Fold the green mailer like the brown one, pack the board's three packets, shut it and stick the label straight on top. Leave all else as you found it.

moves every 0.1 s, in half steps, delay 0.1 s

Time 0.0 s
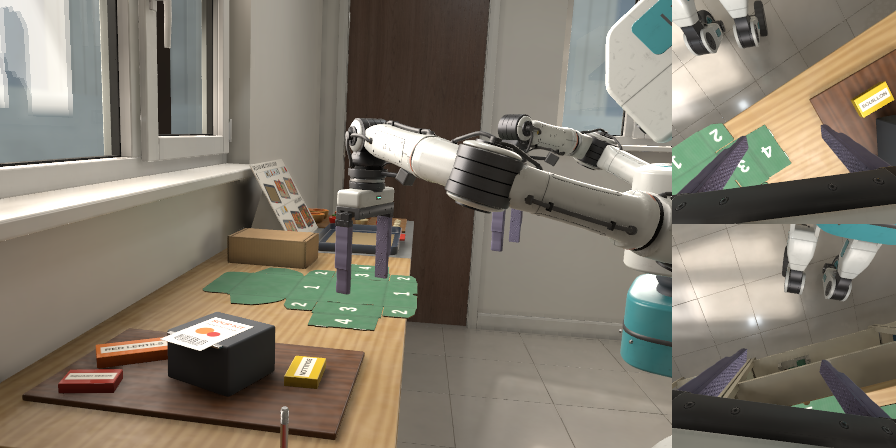C509 R602564576500600500446500416128e665508615 L516571506500600500446500416128e550514440

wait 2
L497502503501502503500
L492504510502504507500
L487506517503506510500
L483508522503510514500
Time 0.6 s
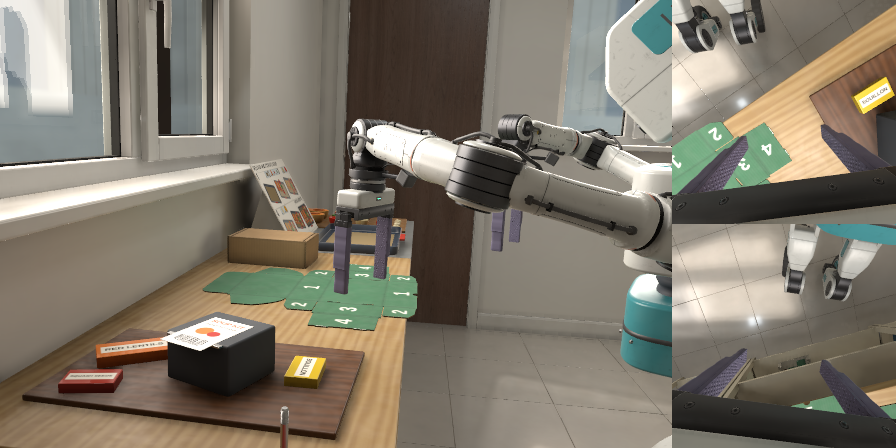C509 R602564576500600500446500416128e665508615 L515571507497600501444499417128e550514440

L479510528504514518500
L478510537505518521500e500498504
L474508546507522526500e501496503
L475506555510526529500e500496504
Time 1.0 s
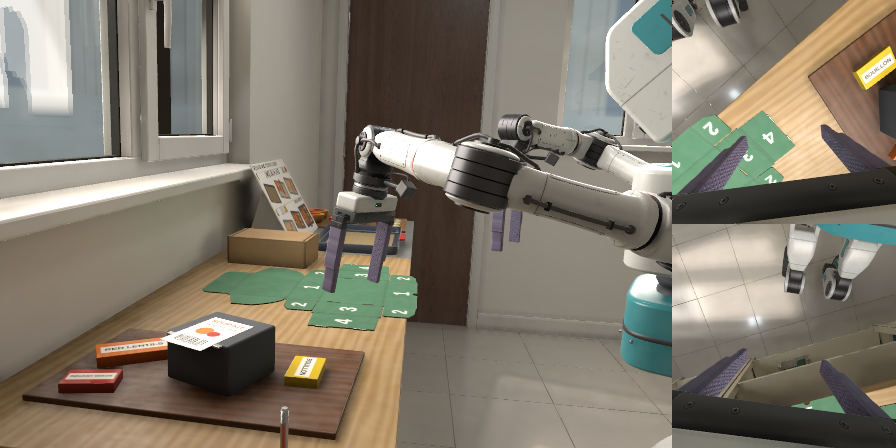C509 R602564576500600500446500416128e665508615 L510573514483598506436493424128e550515441

L476504564512530532500e500498504
L481500574511536534500e500500506
L488496583512542536500e500500506
L500492592516548538500e499502504
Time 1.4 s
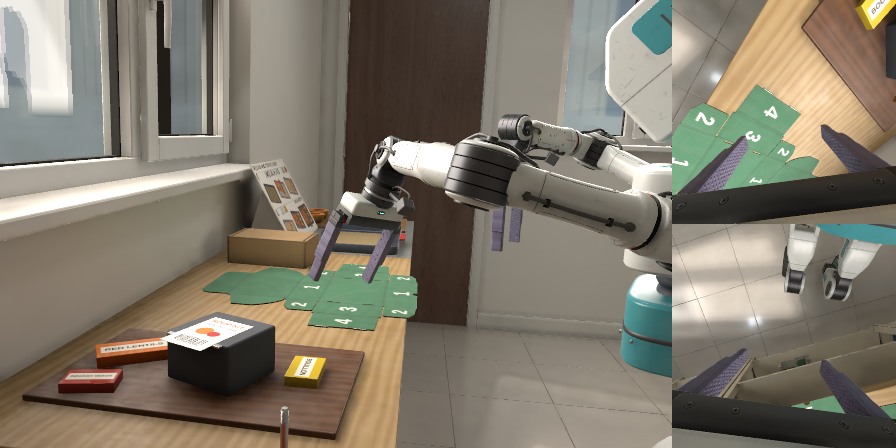C509 R602564576500600500446500416128e665508615 L506574529463591520422481441128e550514442

L515486597516552538500e499502502
L531482601518556537500e498506499
L547478603520562537500e498508499
L564476598520566537500e498510493
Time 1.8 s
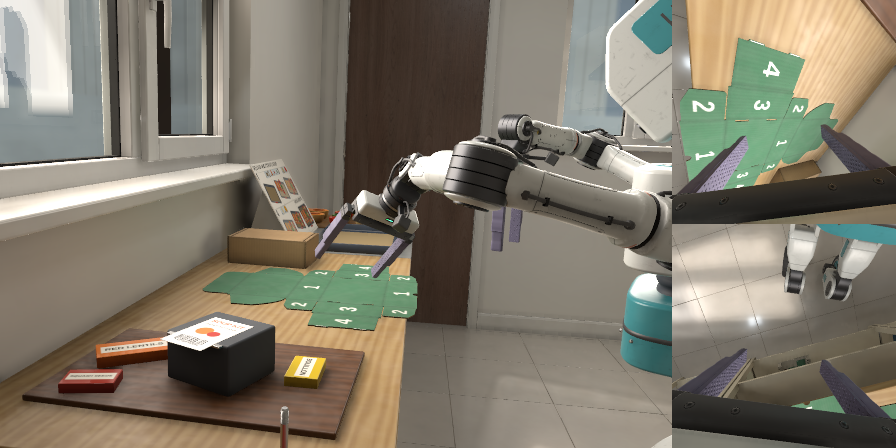C509 R602564576500600500446500416128e665508615 L510571550453574548412462472128e550515444

L579470591521568536500e497514490
L590468578523570536500e497514484
L598462564527570538500
L605460545528568538500
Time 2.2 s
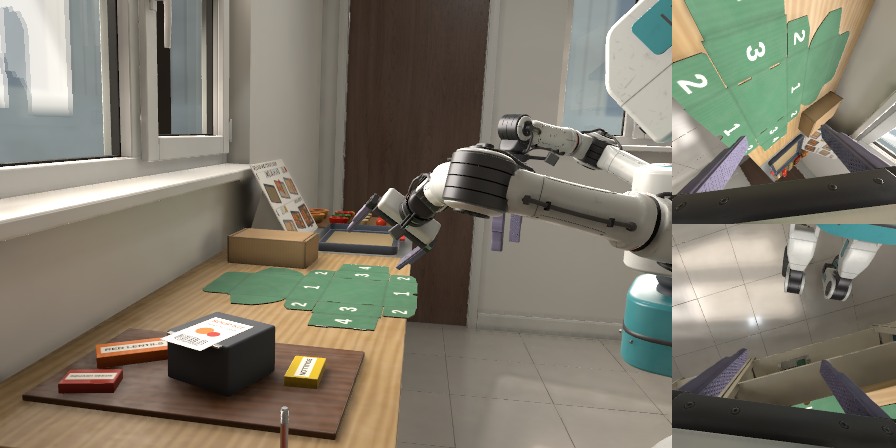C509 R602564576500600500446500416128e665508615 L528564569468552579421439508128e550517442

L605452526532566540500
L604448507534564540500
L604446490538562542500
L605444471541558545500
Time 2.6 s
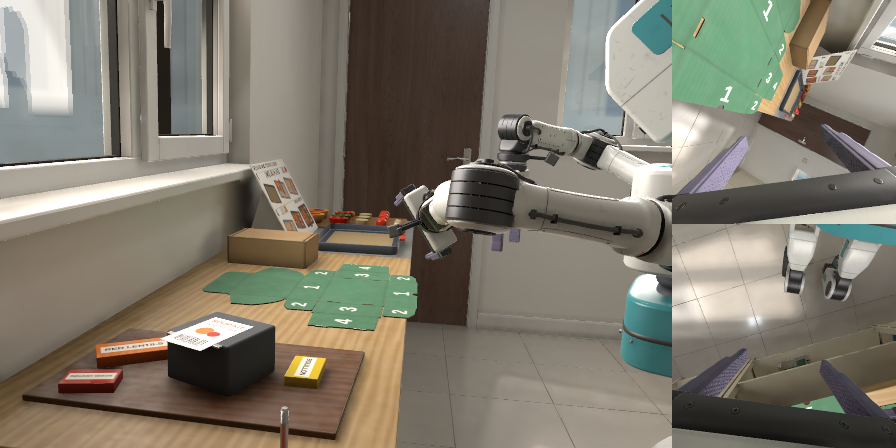C509 R602564576500600500446500416128e665508615 L551554573500526597452415523128e549522435

L606442456546556549500e504530461
L607442442550556555500e506518468
L607448431554556563500
L608460423558556575500
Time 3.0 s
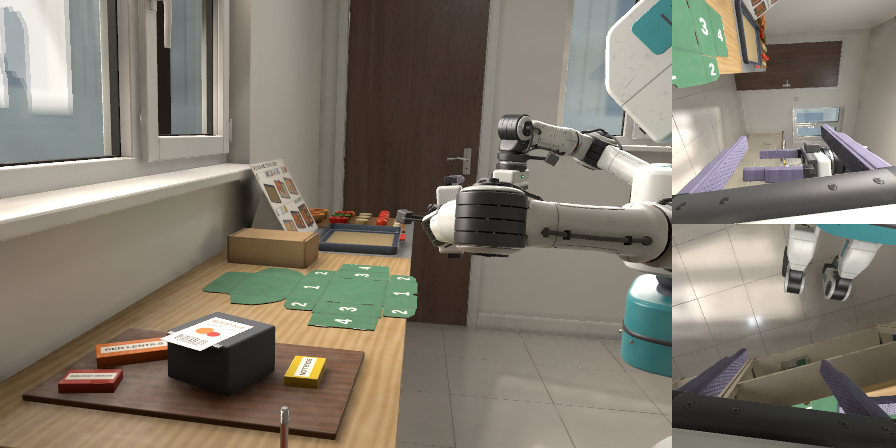C509 R602564576500600500446500416128e665508615 L574542563536499593497400501128e550527427

L605476417562558587500
L592502419562558598500
L568528431557556600500
L538546448551552598500
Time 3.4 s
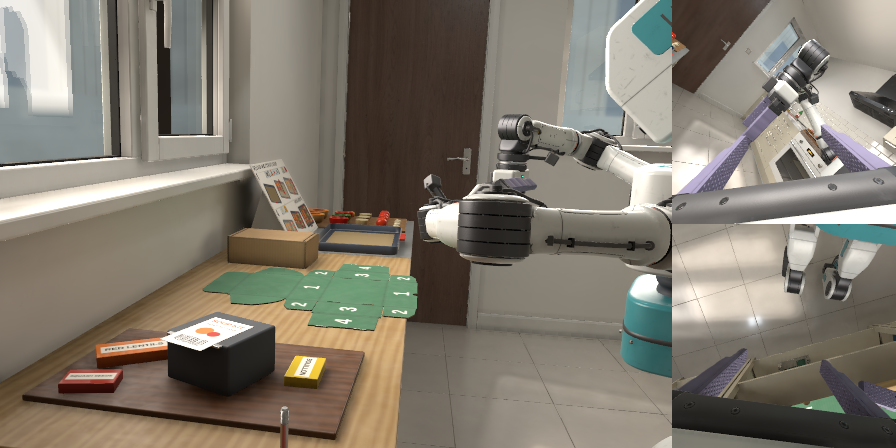C509 R602564576500600500446500416128e665508615 L595539545573501568548428449128e551529424

L510558461544550593500
L487564472538548589500
L467564479533546585500
L451558484528544581500
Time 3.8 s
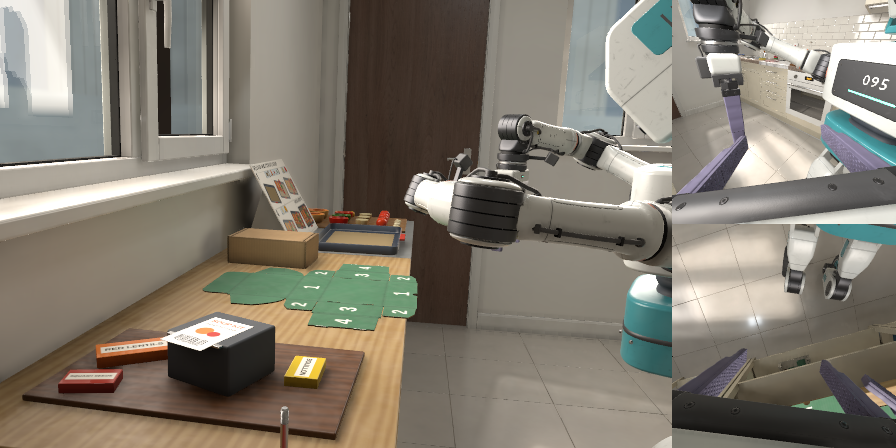C509 R602564576500600500446500416128e665508615 L596552537581538544552489415128e550525431

L438552483521542576500
L427544484516542572500
L422534482510540566500e502478530
L420526479505538562500e501484526
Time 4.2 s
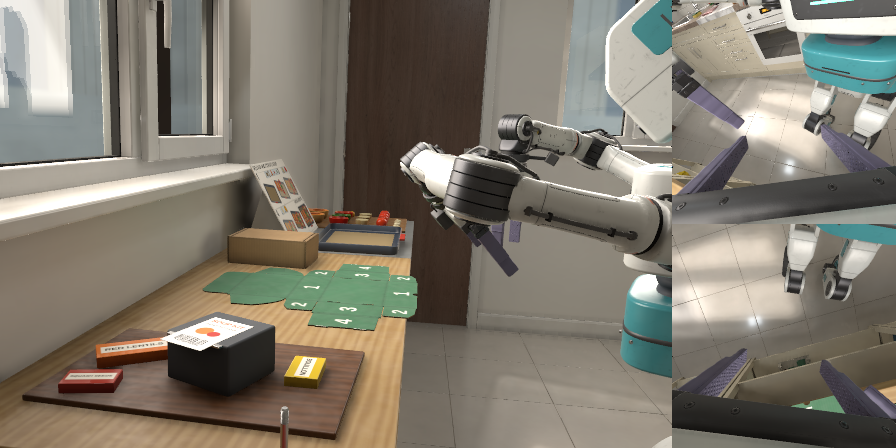C509 R602564576500600500446500416128e665508615 L582562533562573529517524404128e550519438

L421518477501538556500e502482522
L424508476498536551500e504482518
L429502474496532545500e504482518
L433496473491528541500e503486514
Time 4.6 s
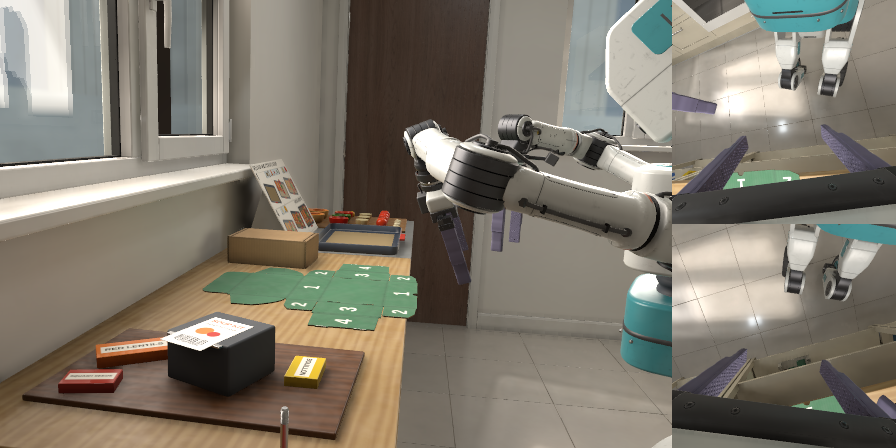C509 R602564576500600500446500416128e665508615 L565566528534593516480524405128e550515443

L439490475491526537500e503488516
L446488478491522531500e503492510
L455488479491518524500e502494505
L464486482492514521500e502492507
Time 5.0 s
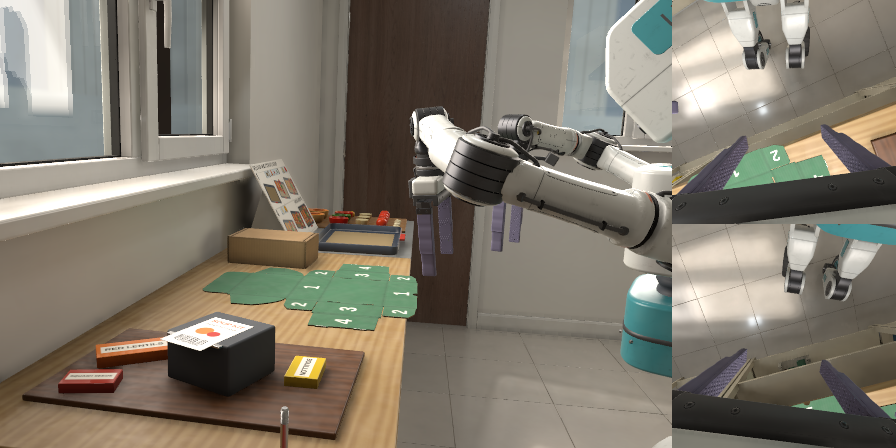C509 R602564576500600500446500416128e665508615 L552564523511599506458510410128e551513446

L471488485494512517500e502492507
L478492490494508511500e501498503
L486496493495504507500
hold
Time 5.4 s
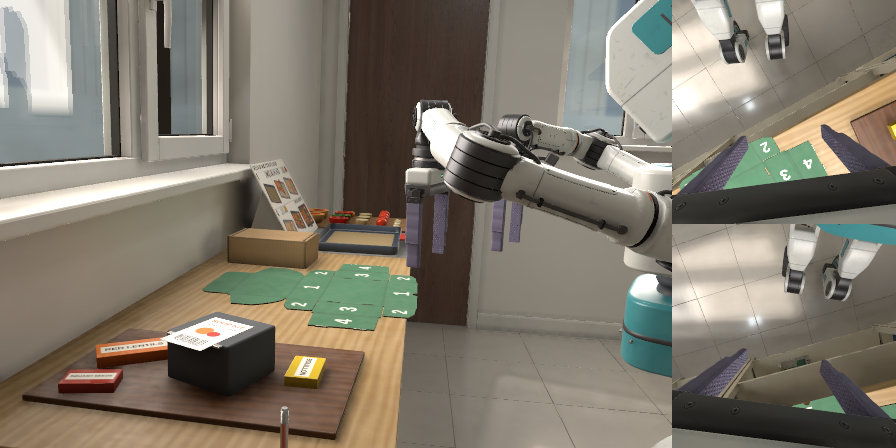C509 R602564576500600500446500416128e665508615 L546561520501600501451501413128e551512447

L498498499
hold
L500500500
hold
B503500501
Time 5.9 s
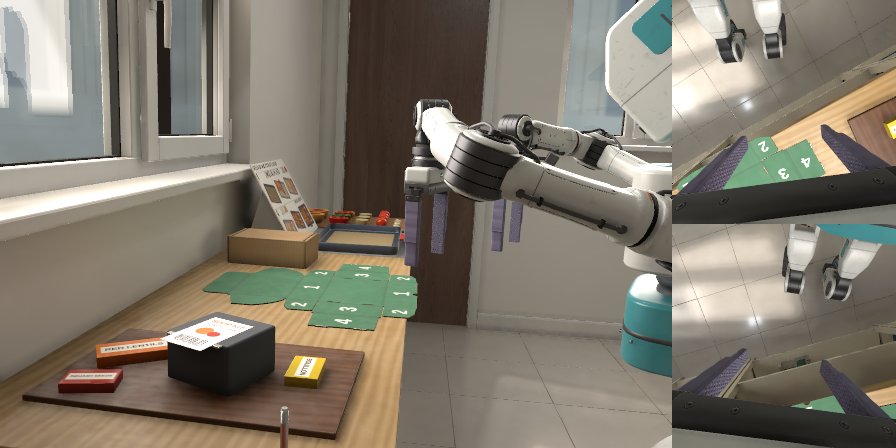C509 R602564576500600500446500416128e665508615 L546561520500600500451500413128e551511447

B513500504
B528500508
B542500511
B552501514
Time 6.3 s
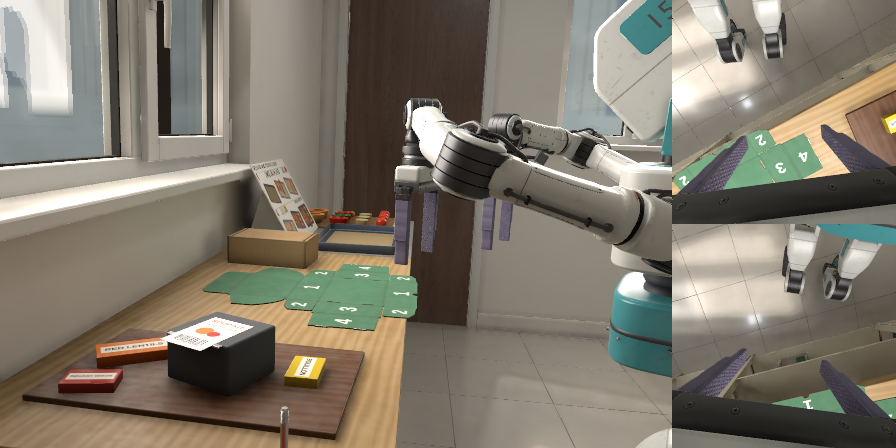C509 R594564579500600500447500415128e659508618 L539561522500600500452500412128e547511449

B558501516
B560501517
B557501516
B551501514
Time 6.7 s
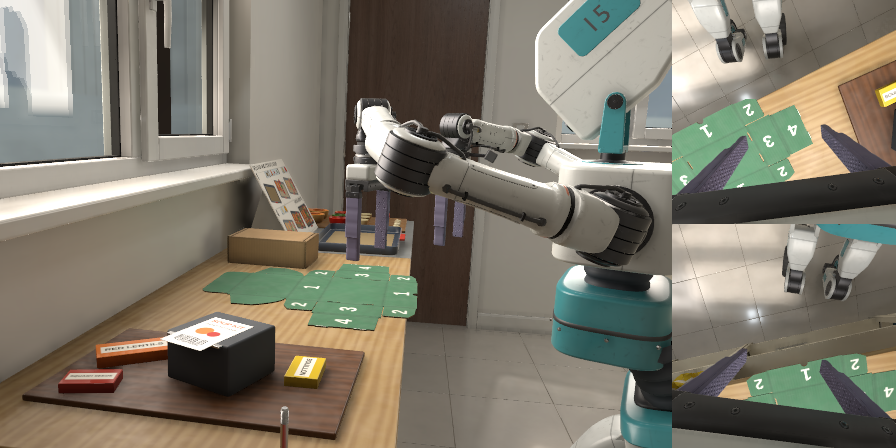C509 R568564589500600500452500413128e632508630 L516561529500600500456500410128e528511456

B541500511
B529500508
B515500504
hold
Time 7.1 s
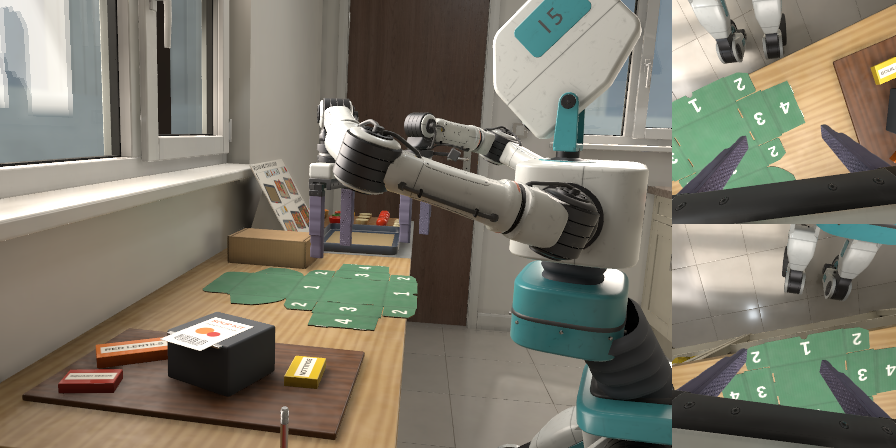C509 R550564595500600500454500411128e611508639 L500561533501600500459500409128e513511461

hold
hold
hold
hold
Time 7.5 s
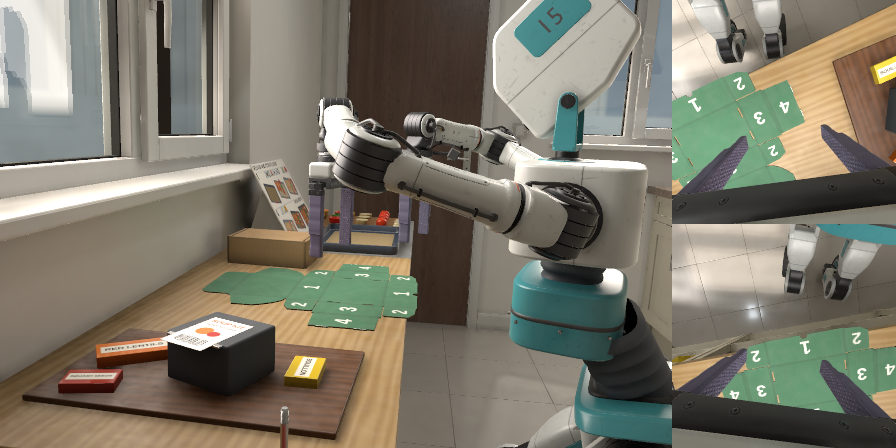C509 R551564594500600500454500411128e610508639 L501561533500600500459500409128e513511461

hold
R486512531500524500460 L508518548499494497500
R471526562499546502460 L514536595500486496500
R465534577497554501460 L517546615498484495500
R464532574499556502500 L518544613498484495500
